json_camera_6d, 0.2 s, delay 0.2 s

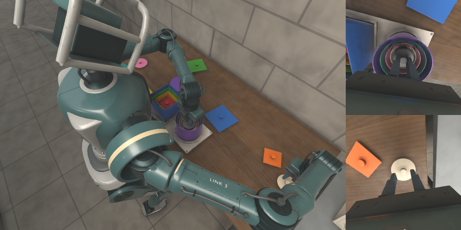R 467 263 738, 2 56 83, 63 64 -45, 37. L 74 30 847, 3 56 83, 62 64 -46, 17. Base. Camera 811, -2 -56 -83
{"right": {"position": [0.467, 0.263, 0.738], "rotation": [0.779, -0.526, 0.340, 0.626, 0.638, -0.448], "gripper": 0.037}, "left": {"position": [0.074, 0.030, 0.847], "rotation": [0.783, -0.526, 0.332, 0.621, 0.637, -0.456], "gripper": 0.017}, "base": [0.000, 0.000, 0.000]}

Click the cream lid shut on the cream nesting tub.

{"right": {"position": [0.467, 0.273, 0.753], "rotation": [0.779, -0.526, 0.341, 0.627, 0.638, -0.447], "gripper": 0.012}, "left": {"position": [0.073, 0.034, 0.853], "rotation": [0.783, -0.527, 0.331, 0.622, 0.637, -0.456], "gripper": 0.012}, "base": [0.000, 0.000, 0.000]}
